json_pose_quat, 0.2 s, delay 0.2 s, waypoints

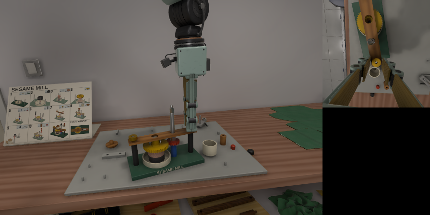R 414 -685 142, 0 -1 -100, 99 -10 0, 37. Base. Camera -128 -547 372, 95 -7 -30, -10 -99 -6
{"arm": {"position": [0.414, -0.685, 0.142], "rotation": [0.002, 0.743, 0.669, -0.002], "gripper": 0.037}, "base": [0.000, 0.000, 0.000]}

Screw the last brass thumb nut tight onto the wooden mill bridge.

{"arm": {"position": [0.413, -0.685, 0.142], "rotation": [0.002, 0.744, 0.669, -0.002], "gripper": 0.023}, "base": [0.000, -0.001, 0.000]}
